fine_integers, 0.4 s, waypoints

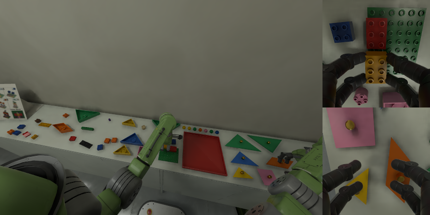R 439 -630 78, 1 -1 -100, 100 3 1, 43, tips 18 -29 147, 18 30 147, -18 29 147, -18 -30 146. L 455 46 52, 0 0 -100, -100 -1 0, 25, tips 18 20 146, 18 -21 146, -18 -20 146, -18 20 146. Base. Camera 114 12 731, 71 13 -70, 18 -98 0
43932,-63004,7764,21794,22499,-1,4286,1844,-2912,14658,1842,2974,14662,-1842,2940,14698,-1842,-2975,14627,45512,4577,5248,-22357,22030,-7,2477,1843,1975,14594,1842,-2102,14621,-1842,-2049,14603,-1842,2035,14589,0,0,0

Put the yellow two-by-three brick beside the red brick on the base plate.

43926,-63005,7765,21792,22498,-6,4316,1844,-2840,14599,1842,2964,14584,-1842,2928,14704,-1842,-2998,14626,45465,4590,3479,-22403,21986,3,987,1843,-622,13343,1842,1692,12524,-1842,1626,12545,-1842,-1555,12647,2,-15,-1
